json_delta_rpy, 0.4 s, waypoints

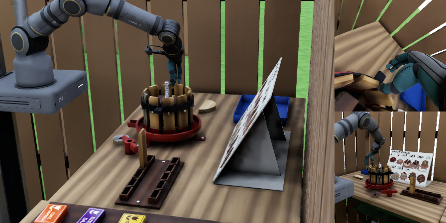R 542 121 170, 0 -8 -100, 0 100 -8, 40, tips 12 13 105, 20 66 105, 5 66 106. Base. Camera 983 -1474 670, -27 90 -35, 96 27 -4

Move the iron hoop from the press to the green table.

{"arm": {"position": {"x": 0.1, "y": 0.4, "z": -26.7}, "thumb": {"thumb_x": 0.1, "thumb_y": -0.4, "thumb_z": 0.0}, "index": {"index_x": 0.0, "index_y": 0.5, "index_z": 0.0}, "middle": {"middle_x": 0.0, "middle_y": 0.1, "middle_z": 0.0}}, "base": {"forward": -0.1, "left": 0.1, "turn_left": 0.0}}
